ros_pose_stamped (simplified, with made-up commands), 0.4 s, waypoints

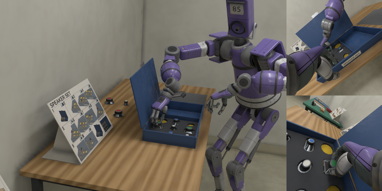R 624 -4 52, 11 4 -99, 95 29 12, 29, tips 14 25 124, 23 69 125, 6 69 125, -10 43 55. L 400 186 147, 6 -6 -100, -65 76 -9, 26, tips 15 -26 124, 24 -67 126, 6 -67 125, -10 -40 66. Base. Camera 1563 1386 771, -49 -81 -32, -86 50 4
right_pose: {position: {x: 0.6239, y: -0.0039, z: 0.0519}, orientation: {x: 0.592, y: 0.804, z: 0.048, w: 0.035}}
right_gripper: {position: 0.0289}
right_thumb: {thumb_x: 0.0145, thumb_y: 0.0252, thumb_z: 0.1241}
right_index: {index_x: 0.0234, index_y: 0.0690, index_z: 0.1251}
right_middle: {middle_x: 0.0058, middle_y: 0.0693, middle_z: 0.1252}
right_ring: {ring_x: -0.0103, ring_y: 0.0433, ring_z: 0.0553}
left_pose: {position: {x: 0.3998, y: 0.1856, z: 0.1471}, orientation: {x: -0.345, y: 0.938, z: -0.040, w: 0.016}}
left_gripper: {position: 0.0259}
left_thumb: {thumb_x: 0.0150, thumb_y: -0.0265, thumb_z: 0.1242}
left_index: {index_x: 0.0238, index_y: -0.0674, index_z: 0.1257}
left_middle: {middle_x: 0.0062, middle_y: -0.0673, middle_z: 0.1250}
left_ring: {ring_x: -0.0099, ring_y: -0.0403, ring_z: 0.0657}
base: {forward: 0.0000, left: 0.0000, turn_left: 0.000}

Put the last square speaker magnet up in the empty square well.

right_pose: {position: {x: 0.6239, y: -0.0041, z: 0.0453}, orientation: {x: 0.592, y: 0.804, z: 0.048, w: 0.035}}
right_gripper: {position: 0.0138}
right_thumb: {thumb_x: 0.0156, thumb_y: 0.0417, thumb_z: 0.1201}
right_index: {index_x: 0.0223, index_y: 0.0606, index_z: 0.1233}
right_middle: {middle_x: 0.0058, middle_y: 0.0617, middle_z: 0.1230}
right_ring: {ring_x: -0.0103, ring_y: 0.0428, ring_z: 0.0557}
left_pose: {position: {x: 0.3997, y: 0.1856, z: 0.1471}, orientation: {x: -0.345, y: 0.938, z: -0.040, w: 0.016}}
left_thumb: {thumb_x: 0.0142, thumb_y: -0.0261, thumb_z: 0.1242}
left_index: {index_x: 0.0243, index_y: -0.0674, index_z: 0.1257}
left_middle: {middle_x: 0.0062, middle_y: -0.0674, middle_z: 0.1249}
left_ring: {ring_x: -0.0099, ring_y: -0.0403, ring_z: 0.0658}
base: {forward: 0.0000, left: -0.0001, turn_left: 0.000}
